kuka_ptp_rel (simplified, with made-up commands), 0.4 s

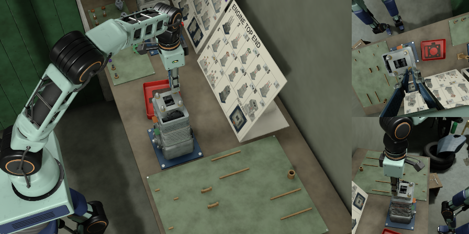R joints 13 32 45 97 -26 62 -139, 499 171 266, 0 -1 -100, 1 100 -1, 12. Torso joints 400. Base. Camera 258 -830 1469, 14 58 -80, 95 -31 -7

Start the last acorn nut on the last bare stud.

PTP_REL {A1 -0.40, A2 0.52, A3 -0.56, A4 0.92, A5 -0.30, A6 -1.54, A7 1.42}
GRIP(0.0)
